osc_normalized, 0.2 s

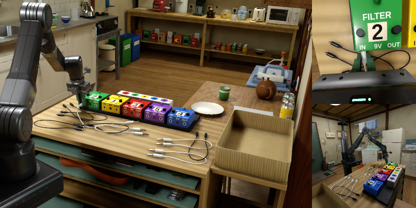R 628 259 49, 24 5 -97, 23 -97 0, 13. Base. Camera -536 -970 720, 77 52 -37, 57 -82 5

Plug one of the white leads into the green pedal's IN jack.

[0.023, 0.006, 0.002, 0.000, 0.000, 0.000, 1.00, 0.000, 0.000, 0.000]
